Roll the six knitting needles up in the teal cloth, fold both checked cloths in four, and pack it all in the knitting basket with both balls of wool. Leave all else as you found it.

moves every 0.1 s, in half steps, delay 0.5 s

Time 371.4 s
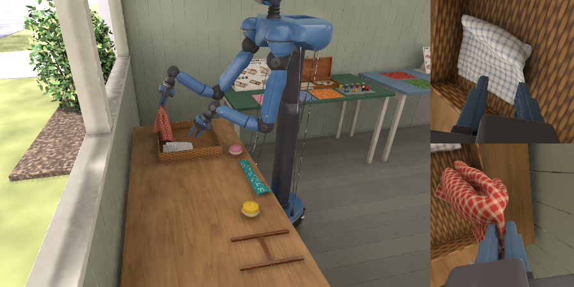C528 R410666690460591491411459480011e500652713 L460702654440580499577558525034e568671625

L466444502524502496500
L463442502525502497503
L462446504524502499500
L460452503523502498500
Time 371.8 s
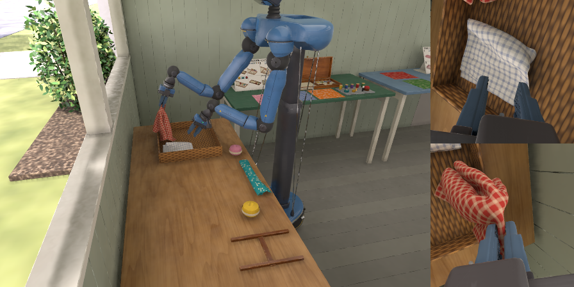C528 R410666690460591491411459480011e500652713 L458698654441580504578556528039e566671625

L456458502520504499500
L451462506520504499503
L444464509520502499500
L439464510519502500500
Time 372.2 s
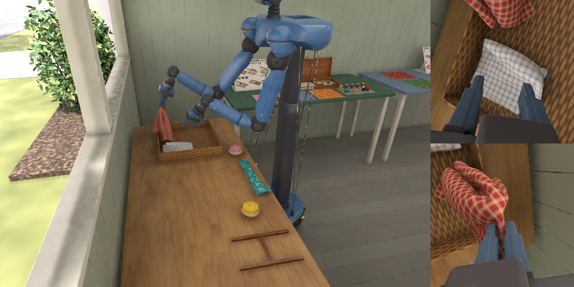C528 R410666690460591491411459480011e500652713 L450685655442579520579548537044e557669626

L440468511519502500500
L445472512517502499503
L456478510513502501500
L470482507509502501500
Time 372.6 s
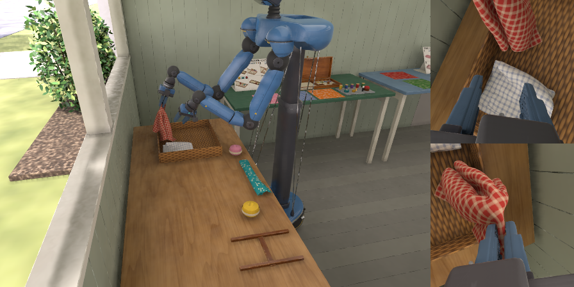C528 R410666690460591491411459480011e500652713 L439676656444576534581541542047e546666626

L486490503
L497496501502500501500
hold
hold
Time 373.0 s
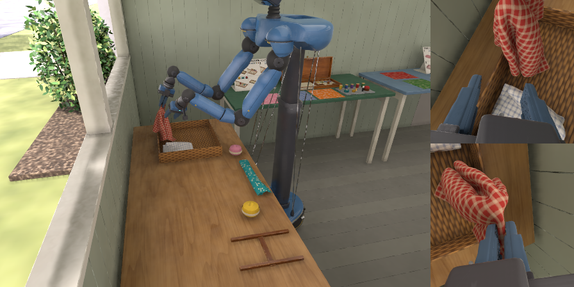C528 R410666690460591491411459480011e500652713 L426670658445571544582535546050e533660626

R503492499 L514500483495496497500
R504484500499500502500 L530502465490492493500
R508476503498500503500 L544504450489490491500
R511474502498500506500 L552502441486488489500
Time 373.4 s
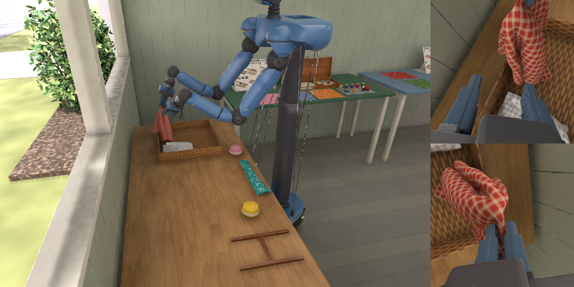C528 R410666690460591491411459480011e500652713 L423668659445569547582534547050e529658625

R511474502498500506500 L553502436484488487500
R509476501500500504500 L550504437484486487500
R506478502500500504500 L544508443487484487500
R506480502 L542514446493482486500
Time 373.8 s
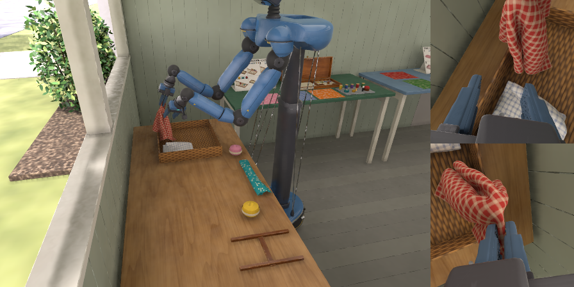C528 R410663691459591491411458480011e500652713 L428668654445573542581533548050e531659625

R506482502498500503500 L540516445495478485500
R506482502500500504500 L540520445495478485500
R508484503500500504500 L537520450497480486500
R507486500 L532520454497480486500
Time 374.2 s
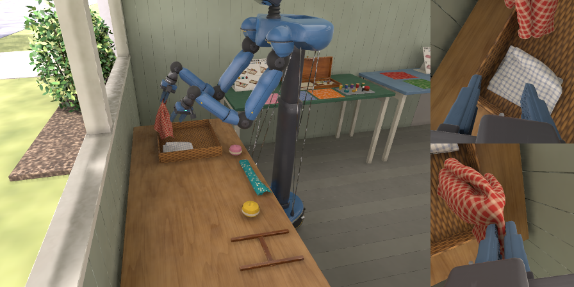C528 R413658691455589490413454481011e501653713 L439669640449581528579532553050e537662623

R504490500499500502500 L526518464498484489500
R502492501 L518512476497490493500
R502496501 L510506488498494496500
hold
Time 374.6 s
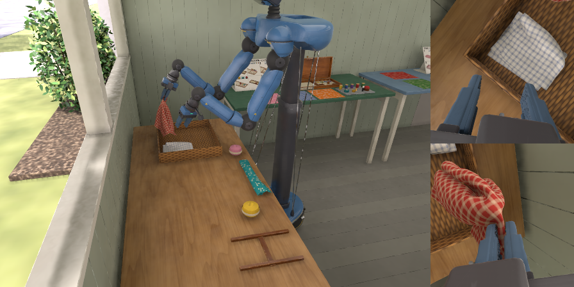C528 R414654691453588489415452481011e501653713 L448673628454587517572525564050e542664621

L500500500
hold
hold
hold
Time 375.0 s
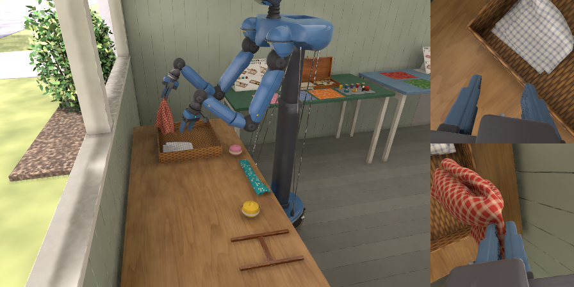C528 R415652691452587489415450481011e502653713 L453677621459591511567522571050e545666619

B500504500
B500512500
B500522500
R503496492502500501500 B500530501
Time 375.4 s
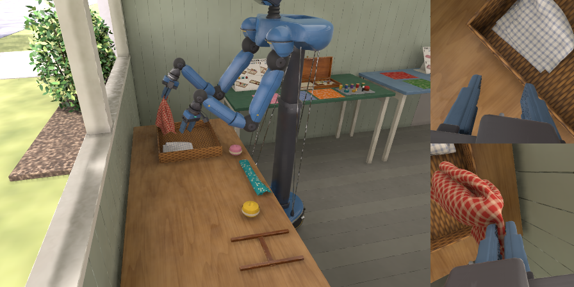C528 R415652691452587489415450481011e501653713 L453677621459591510566521572050e545666619

B501538501
B501545501
R500500496 B501551501
B500555501
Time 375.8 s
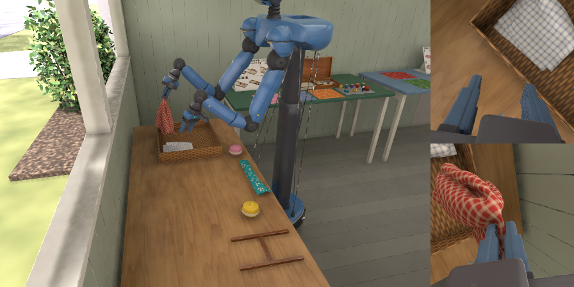C528 R415652689452587488415450482011e502653711 L454677618459591510566522571050e545666617

B500558501
B501560501
B501560502
B500559502
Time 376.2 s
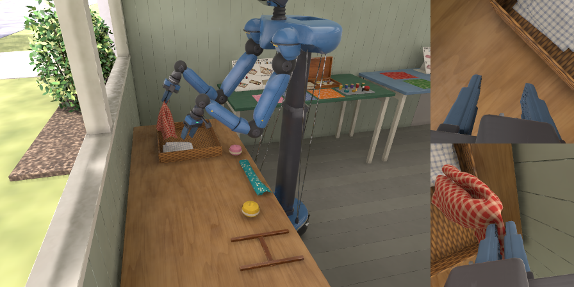C528 R419652670452587489415450481011e505653695 L458677599459591510566522572050e549666601

B500557501
B501554501
B501549501
B501542501
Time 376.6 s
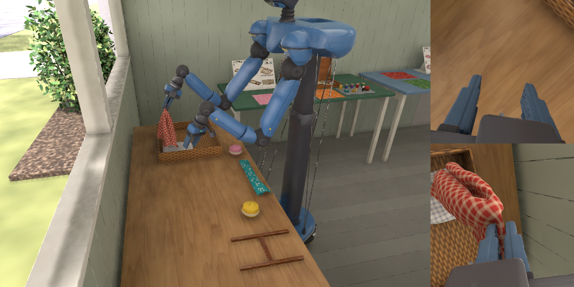C528 R424652644451587489415450481011e510653669 L463677573459591510566522572050e554666576

B500534501
B500527500
B500518500
B500509500
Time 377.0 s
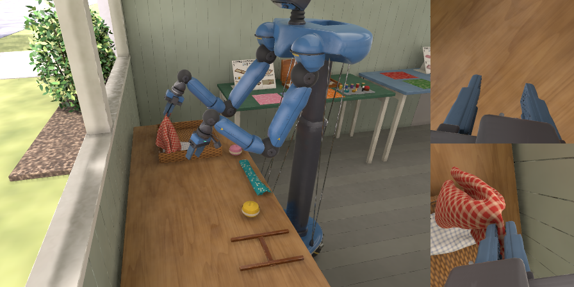C528 R429652618452587489416450480011e515653644 L469677548459591510566521572050e560666550

hold
hold
hold
hold
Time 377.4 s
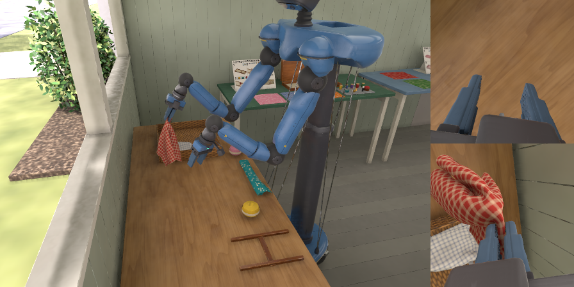C528 R432652603452587489416450480011e518653628 L472677533459591510566521572050e563666535

hold
hold
hold
hold
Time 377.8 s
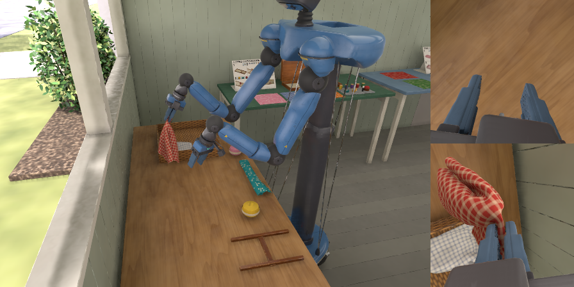C528 R432652603452587488416450480011e519653626 L472677533459591510566522572050e564666532

hold
hold
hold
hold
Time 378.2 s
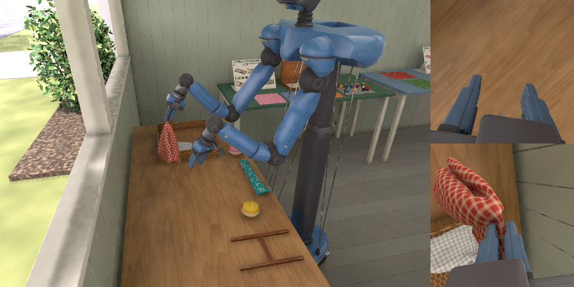C528 R432652603452587488416450480011e519653626 L472677532459591510566521572050e564666532

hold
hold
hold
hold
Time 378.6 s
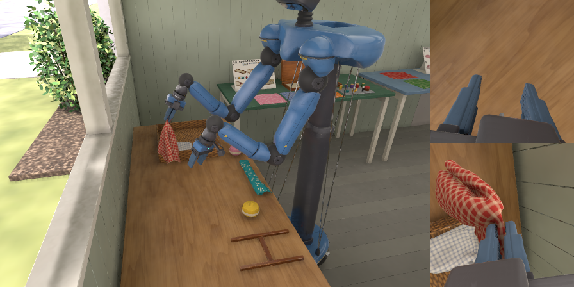C528 R432652603452587488416450480011e519653626 L472677533459591510566522572050e564666532

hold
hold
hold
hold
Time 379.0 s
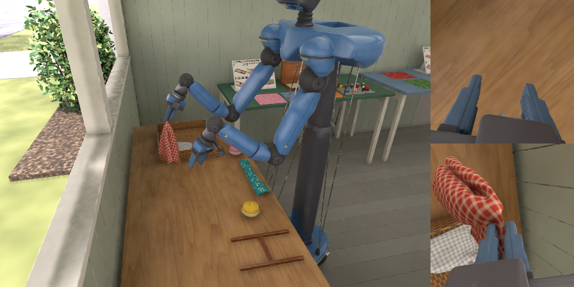C528 R432652603452587488416450480011e519653626 L472677533459591510566521572050e564666532

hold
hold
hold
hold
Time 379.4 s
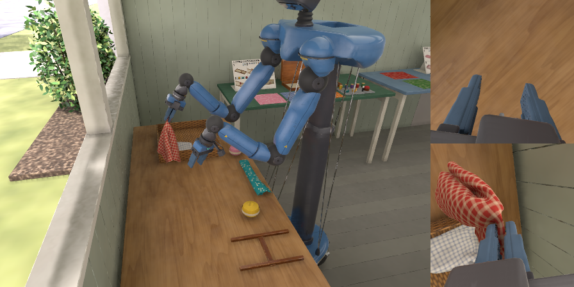C528 R432652603452587488416450480011e519653626 L472677533459591510566521572050e564666532

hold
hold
R509502494 L506502499502504501500
R519504486 L509504497505508503500
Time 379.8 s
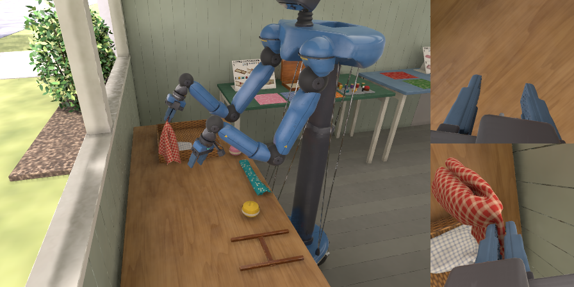C528 R432652603452587488416450480011e519653626 L472677533459591510566521572050e564666532

R529508478 L514508497508512505500
R535508472 L517510496510514507500
R541510467 L520512494510516507500
R544512464500502500500 L523512494511520509500
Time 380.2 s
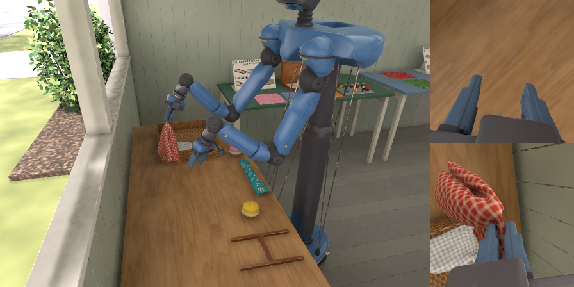C528 R433652603452587488416450480011e519653626 L472677533459591510566521572050e564666532

R547514464 L525514495513522509500
R550514463 L525514495513522509500
R551516461 L526514493513522509500
R549514460 L528514494513520509500
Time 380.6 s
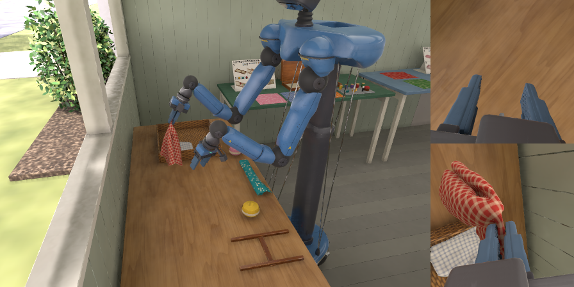C528 R439654598451587488416450480011e523656624 L475679532457588520572520567050e568667531

R545514463 L525514495512520508500
R543514466500502500500 L523514494512520508500
R538512470 L520512494510518507500
R533510474 L519510496508514505500
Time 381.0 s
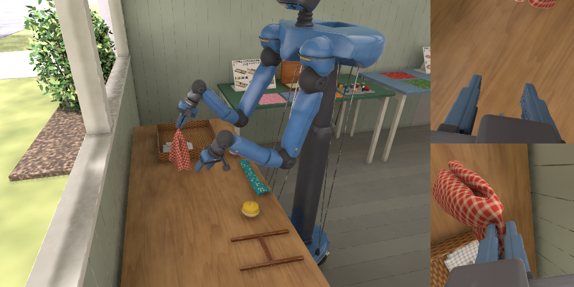C528 R450657589451587489416450481011e531660622 L481682531456582536581519556050e575669530

R525506480 L514508497507510504500
R519504486 L510504499505508503500
R512502493 L506502499
hold
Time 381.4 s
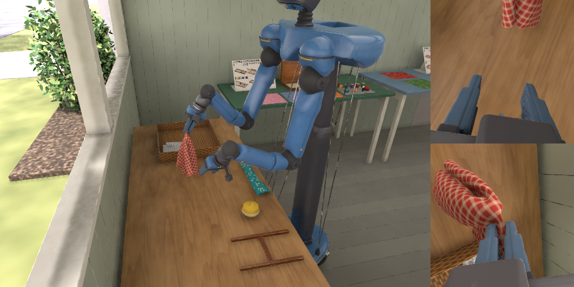C528 R460660581451587490415450482011e538662620 L486685529457575550587520545050e580670529

R500500500
hold
hold
hold
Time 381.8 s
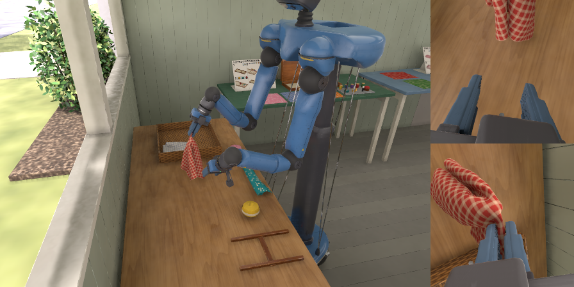C528 R465662577451587490415450482011e542664619 L489687529459572556590521539050e581670528

hold
hold
hold
hold
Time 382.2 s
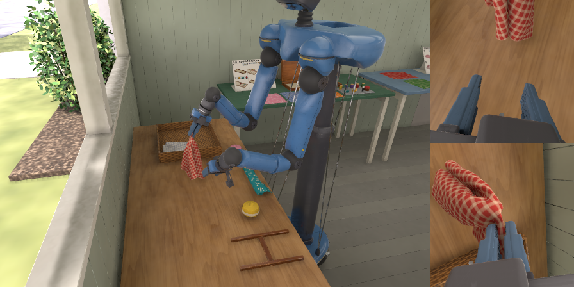C528 R465662577451587489415450482011e542664619 L489687528459572556590520539050e581670528

hold
hold
hold
R499498494497504498500
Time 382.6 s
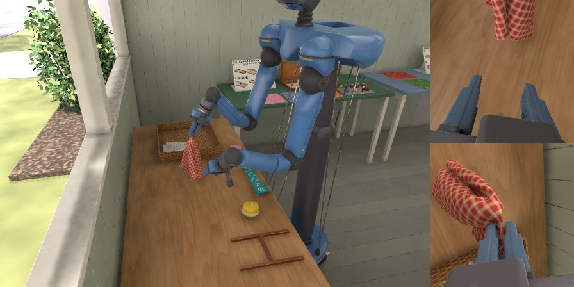C528 R465662577451587489415450482011e542664619 L489687528459572556590520539050e581670528

R496498488492508497500
R492496483491510496500
R491496477489514495500
R490494475485516493500
R490494472484516492500
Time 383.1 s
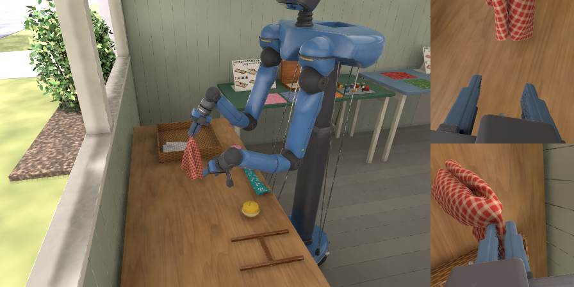C528 R465662577451587489415450482011e542664619 L489687528459572556590520539050e581670528

R486494470483518494500
R487494468481520493500
R488492466481522493500
R488492466479522491500
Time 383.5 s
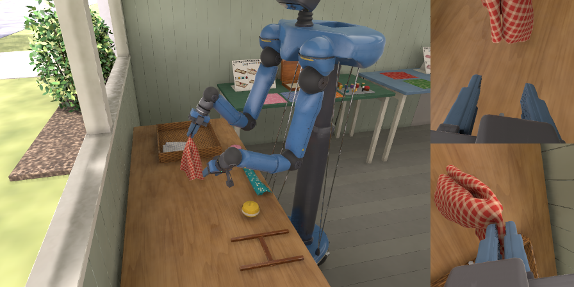C528 R464661573453587487413452492011e540662617 L489687528459572556590520539050e581670528

R489494469480520490500
R490494472480520490500
R490494475481522493500
R494496477481522493500
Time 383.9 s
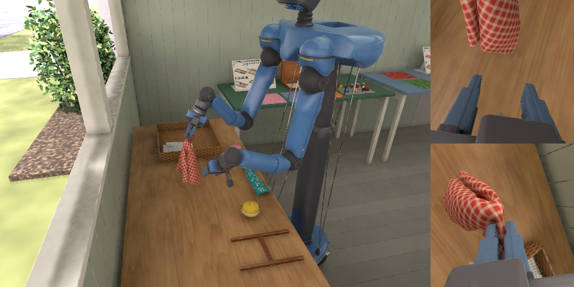C528 R461660567456588482410457511011e536660614 L489687528459572556590520539050e581670528

R497496482481518493500
R501498487484516492500
R512512493486516489500
R521526497486514484500
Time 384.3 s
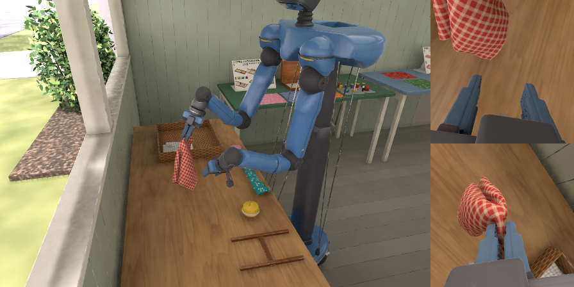C528 R459659559459588476411467531011e532657611 L489687528459572556590520539050e581670528

R532538502488512485500
R539542506491508487500
R540540509495506490500 L502498501
R535536516500504493500
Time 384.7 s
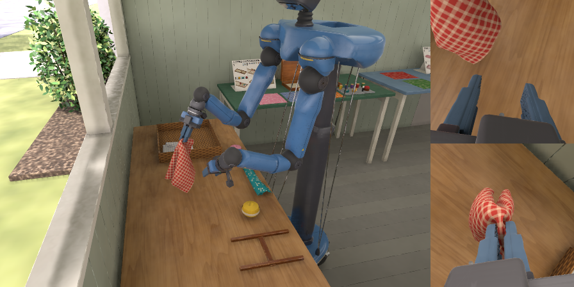C528 R458658555461587470415478549011e531656610 L489687528459572556590520539050e581670528

R534534522502502497500
R532532528502502497500
R532532532502502497500
R531530537502502497500
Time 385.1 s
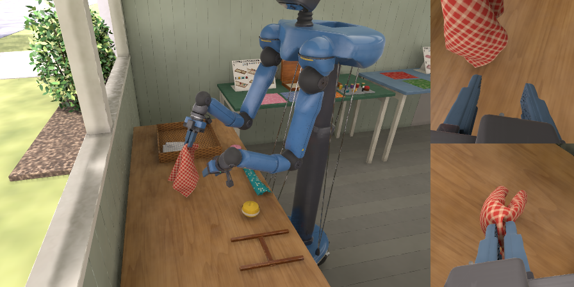C528 R464666555467588466419492558011e536660614 L489687528459572556590520539050e581670528

R530530538
R530530538501502498500
R531530541
R531530541501500498500
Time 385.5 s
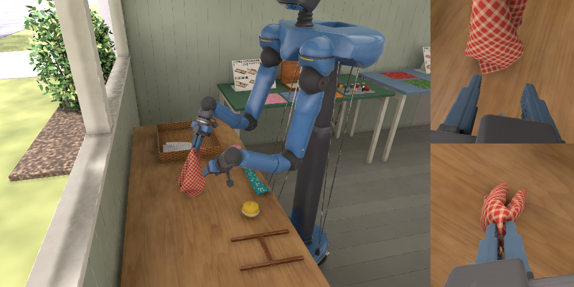C528 R472674560470590467420495560011e543664619 L489687529459572556590520539050e581670528

R530530538502502497500
R531530537502502497500
R532530535502502497500
R532532535504500498500
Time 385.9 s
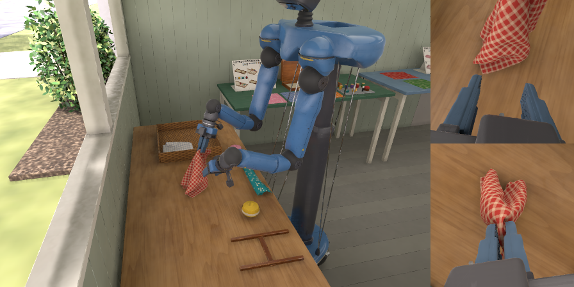C528 R478681568471590469421496561011e552668626 L489687529459572556590520539050e581670528

R534534536505500496500
R537538538505500496500
R537538538505500496500
R537536538
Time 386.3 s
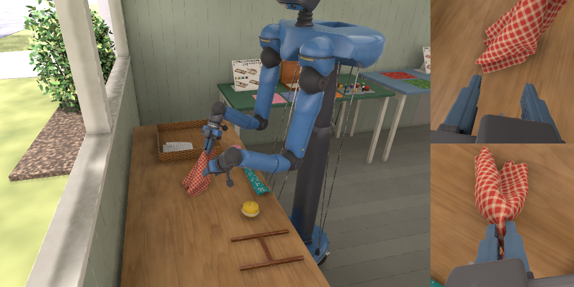C528 R485687577472591470421497562011e561670634 L489687529459572556590520539050e581670528

R536534537504500498500
R533532533505500496500
R528528530503500495500
R526526526502500497500
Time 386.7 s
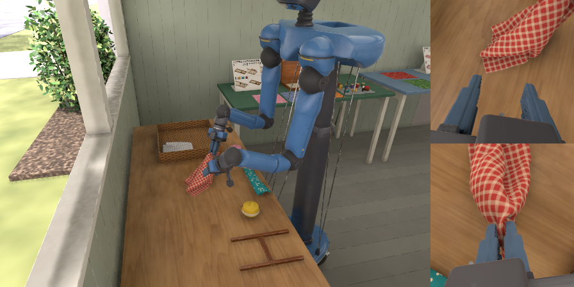C528 R493695585475593473421497562011e571671640 L489687529459572556590520539050e581670528

R520520520503500499500
R514514516503500499500
R506506509501500498500
hold
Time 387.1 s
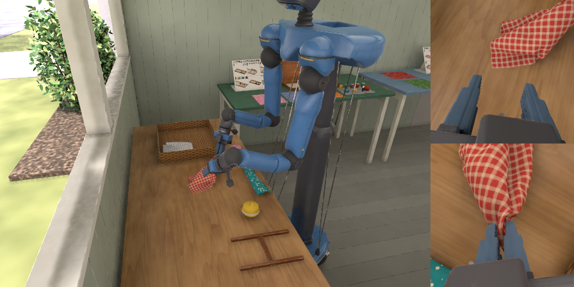C528 R501703593477594476421497562011e581671646 L489687529459572556590521539050e581670528

hold
hold
L495510508496500495497
L490520520490498489496
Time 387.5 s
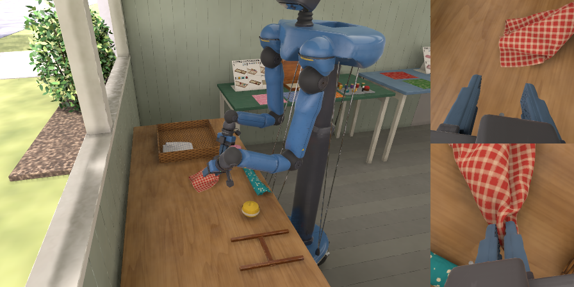C528 R505708598479595477421497561011e587670648 L489687529459572556590520539050e581670528

L487526527484496485500
L483532534480494483500
L479538536478492479495
L480542539475492477500
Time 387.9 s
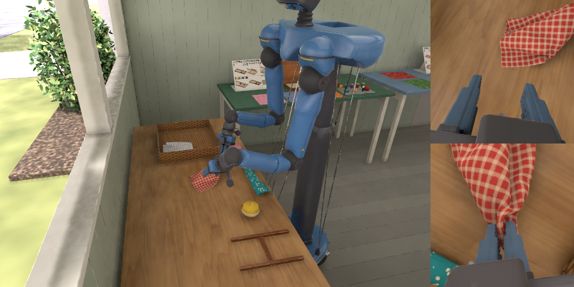C528 R505708599479595477421497561011e587670648 L489687529459572556590520539050e581670528

L481544540475492477500
L481544537475492477496
L483542534476494478500
L485540531480494480500
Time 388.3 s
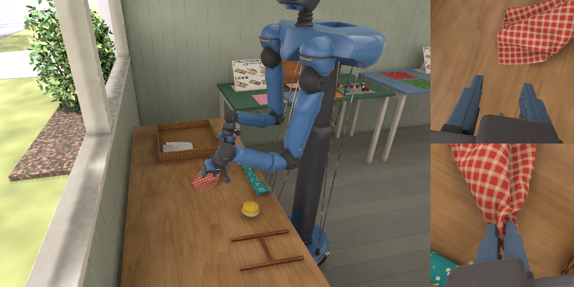C528 R505708599479595477421497562011e587670648 L486693534466582547591515540046e578670530

L487542525480492483500
L490544520480490487496
L491544518480490490500
L492542516483490489500
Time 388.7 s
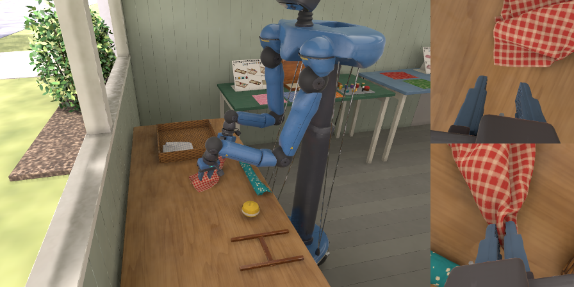C528 R505708599479595477421497562011e587670648 L481703543480594528590506543037e570668533

L494536513485492490500
L495526508490496493500
L497514505495498497500
hold
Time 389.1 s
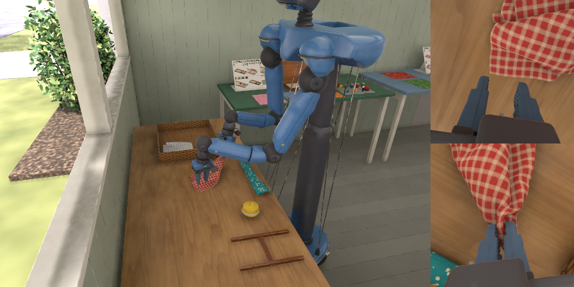C528 R505708599479595477421497562011e587670648 L478713549493599512588501548033e562665537

hold
hold
L502506501
L502514501
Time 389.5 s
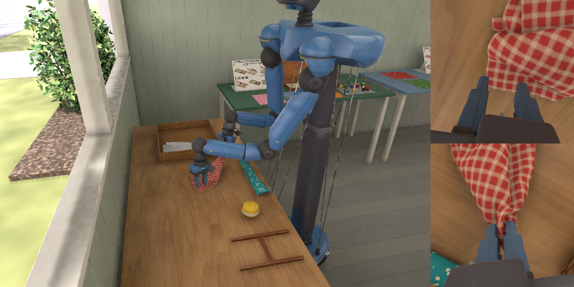C528 R505708599479595477421497562011e587670648 L477721552500600501585500553033e556662540

L502518501
L502520501
L502518501
L502512501
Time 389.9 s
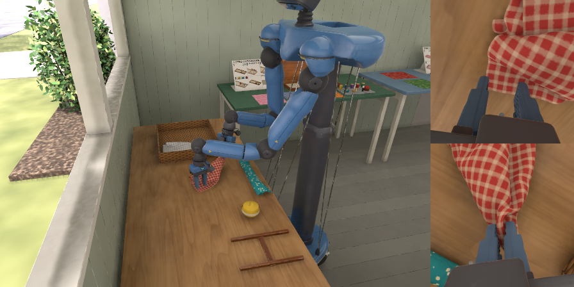C528 R505708599479595477421497561011e587670648 L476721552500600500584500553033e555662541

L502506501500500500497
L503504499500500500508
R500500500
hold
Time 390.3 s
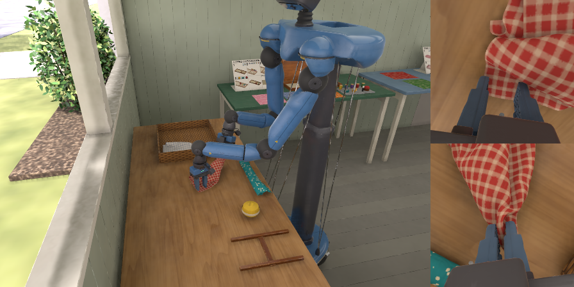C528 R505708599479595477421497561011e587670648 L477725552500600500585500553033e556662541

hold
hold
hold
L500504500500500500497
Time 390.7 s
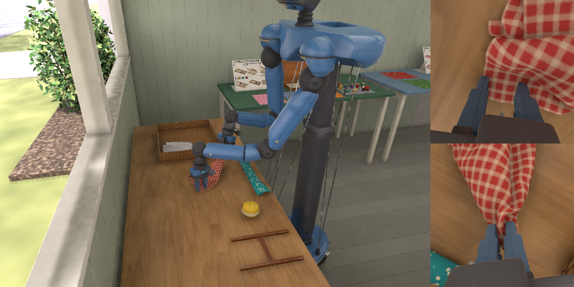C528 R505708599479595477421497561011e587670648 L477726552500600500585500553033e556662541

hold
R500500500
L503504499500500500497
hold
L500504500500500500497
hold
L501504498500500500497
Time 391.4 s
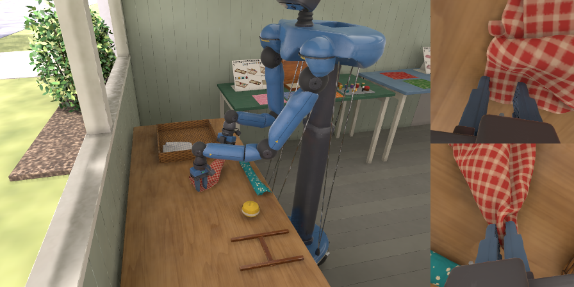C528 R506708599479595477421497561011e587670648 L477726552500600500585500553028e556662541

hold
L501504498500500500497
hold
L503504499500500500497
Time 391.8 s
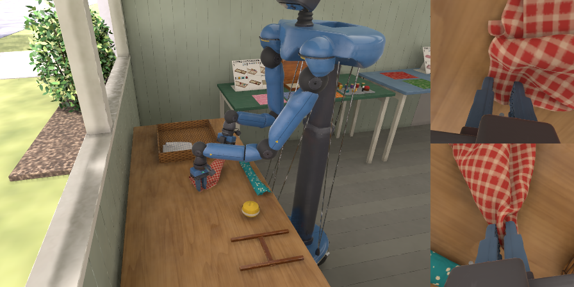C528 R506708599479595477421497561011e587670648 L477726552500600500585500553023e556662541

hold
L500504500500500500497
hold
L501504498500500500497
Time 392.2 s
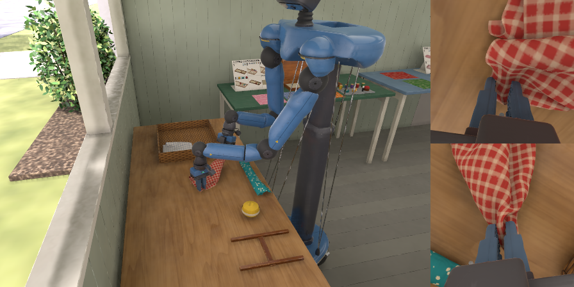C528 R506708599479595477421497561011e587670648 L477726552500600500585500553017e556662541

hold
L500504500499500497497
hold
L503504499500500500500
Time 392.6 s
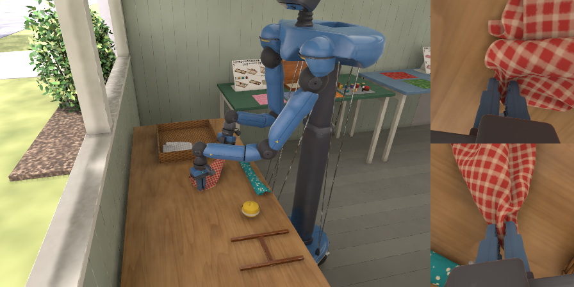C528 R506708599479595477421497561011e587670648 L477726552499600500585500553012e556662541

L503504499
hold
L501504498500500500496
hold
